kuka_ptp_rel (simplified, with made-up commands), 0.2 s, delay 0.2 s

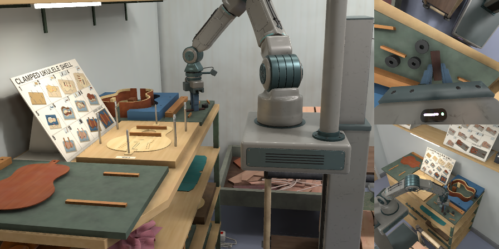R joints 74 43 38 108 -39 42 -43, 407 -345 909, 0 0 -100, -50 86 0, 21. Torso joints 565. Base. Camera 81 1357 1346, 20 -94 -28, -98 -20 -4

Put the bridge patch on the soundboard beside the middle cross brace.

PTP_REL {A1 0.95, A2 -2.19, A3 1.63, A4 -0.03, A5 1.98, A6 2.05, A7 -1.19}
GRIP(0.0)
